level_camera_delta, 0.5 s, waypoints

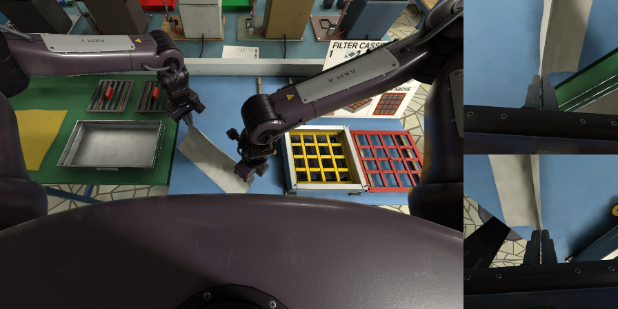R 60 554 190, 0 100 -1, 67 0 74, 2. L -163 554 393, 0 100 0, -68 0 -74, 2. Base. Camera 668, 0 91 42, 100 0 0

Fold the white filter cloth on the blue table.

R545564548501500500498 L545564548501500500498 B500500500
